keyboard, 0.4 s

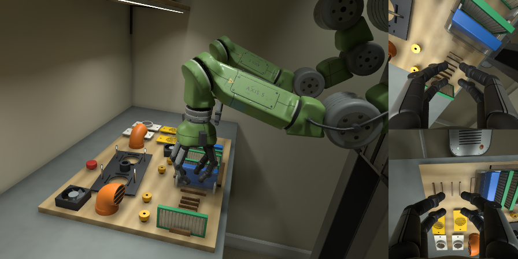R 105 335 923, 0 100 0, -20 0 -98, 29, tips 18 -22 146, 18 23 147, -18 23 147, -18 -23 146. L 31 356 559, 1 100 0, 95 -1 32, 20, tips 18 18 147, 18 -18 146, -18 -18 147, -18 18 146. Base. Camera 473, 4 39 92, 100 -10 0

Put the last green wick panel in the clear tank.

R> x1 L> a17 f6 s58 k1 q38
